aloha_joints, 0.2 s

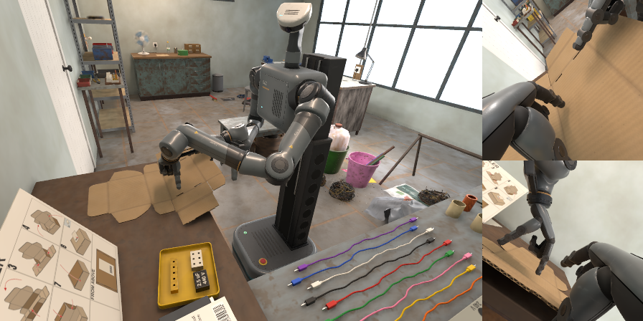R joints -13 26 -53 123 -64 -54 74, 441 -47 77, 63 2 -78, 78 3 63, 70, tips 17 -12 122, 29 105 124, 6 44 75, -13 40 67. L joints 40 32 -38 93 70 -75 -35, 576 44 51, 0 4 -100, -15 99 4, 70, tips 17 13 122, 29 -102 124, 6 -44 75, -13 -40 67. Torso joints 653. Base. Camera 686 892 614, -38 -78 -49, -91 41 4
[0.705, 0.556, -0.655, 1.631, 1.223, -1.310, -0.610, 0.73, 0.017, 0.013, 0.122, 0.029, -0.102, 0.124, 0.006, -0.044, 0.075, -0.013, -0.040, 0.067, -0.227, 0.452, -0.918, 2.141, -1.120, -0.945, 1.295, 0.73, 0.017, -0.012, 0.122, 0.029, 0.105, 0.124, 0.006, 0.044, 0.075, -0.013, 0.040, 0.067, 0.653, 0.000, 0.000, 0.000]

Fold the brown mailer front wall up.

[0.636, 0.578, -0.646, 1.719, 1.253, -1.300, -0.659, 0.73, 0.017, 0.013, 0.122, 0.028, -0.105, 0.124, 0.006, -0.044, 0.076, -0.013, -0.040, 0.067, -0.242, 0.468, -0.917, 2.089, -1.202, -0.911, 1.397, 0.73, 0.017, -0.013, 0.122, 0.029, 0.105, 0.124, 0.006, 0.044, 0.076, -0.013, 0.040, 0.067, 0.653, 0.000, 0.000, 0.000]
